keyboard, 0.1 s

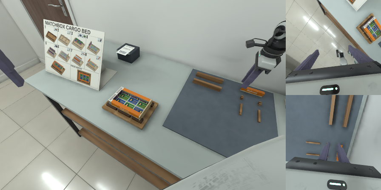R 505 444 477, 2 100 5, 50 -6 86, 30. L -380 223 223, 0 100 0, 93 0 38, 128. Base. Head -22 48. Camera 529, 0 74 67, 100 0 0

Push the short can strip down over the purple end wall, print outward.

R> d20 f5 w1
